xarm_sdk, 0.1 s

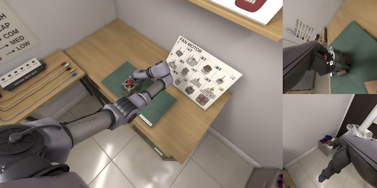R 402 -362 246, 31 13 -94, 38 -92 0, 96, tips 15 -12 123, 26 105 124, 5 106 125, -16 106 122, -40 102 103. L 515 373 105, -37 4 -93, 22 -97 -13, 3, tips 15 -34 124, 22 -60 125, 5 -44 74, -11 -40 65, -27 -38 59. Base. Head 43 63. Camera 206 43 833, 33 31 -89, 68 -73 0
right.set_servo_cartesian([402.5, -362.3, 246.5, -179.8, -19.8, 22.6])
right.set_gripper_position(850)
right.move_thumb(15.0, -12.0, 123.1)
right.move_index(25.9, 105.4, 124.4)
right.move_middle(5.0, 106.2, 125.3)
right.move_ring(-16.1, 106.2, 121.7)
right.move_little(-39.7, 102.0, 103.2)
left.set_servo_cartesian([514.9, 373.5, 104.5, -172.3, 20.6, 15.3])
left.set_gripper_position(29)
left.move_thumb(15.5, -33.8, 123.9)
left.move_index(21.6, -60.2, 124.7)
left.move_middle(5.0, -44.0, 73.6)
left.move_ring(-11.3, -40.3, 65.3)
left.move_little(-27.1, -37.7, 59.0)
base.move(0.0, 0.0, 0.0)
head.move(43.2, 63.1)

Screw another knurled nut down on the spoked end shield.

right.set_servo_cartesian([402.6, -362.1, 246.5, -179.8, -19.8, 22.6])
left.set_servo_cartesian([515.4, 374.1, 103.6, -172.3, 20.6, -4.7])
left.set_gripper_position(0)
left.move_thumb(16.5, -49.8, 118.9)
left.move_index(20.6, -45.2, 119.8)
left.move_middle(5.0, -44.0, 70.6)
left.move_ring(-11.3, -40.3, 62.7)
left.move_little(-27.1, -37.7, 56.2)
base.move(0.1, 0.0, 0.0)
